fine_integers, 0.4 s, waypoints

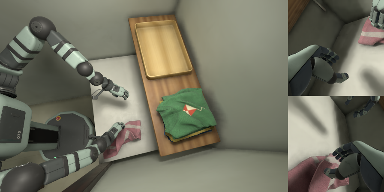R 554 -42 94, 17 -3 -99, 59 81 7, 38, tips 13 14 104, 18 65 105, 3 65 105, -11 65 102. L 587 140 164, 13 -4 -99, -93 34 -14, 41, tips 12 -12 104, 17 -66 106, 3 -67 106, -10 -67 102. Base. Camera 617 -123 965, 13 31 -94, 99 -11 10
55386,-4238,9430,9294,28227,313,3800,1261,1416,10431,1776,6494,10543,325,6457,10545,-1072,6528,10213,58723,14028,16369,-17516,25034,-1663,4146,1249,-1242,10442,1732,-6622,10550,335,-6675,10560,-1046,-6681,10195,0,0,0

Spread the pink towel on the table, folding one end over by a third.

56358,-4154,4918,7748,28751,-710,3759,1271,1403,10430,1696,6473,10542,322,6522,10547,-1075,6509,10210,58717,14061,16367,-17518,25036,-1668,4174,1259,-1218,10442,1728,-6638,10550,339,-6681,10556,-1043,-6700,10198,7,0,0
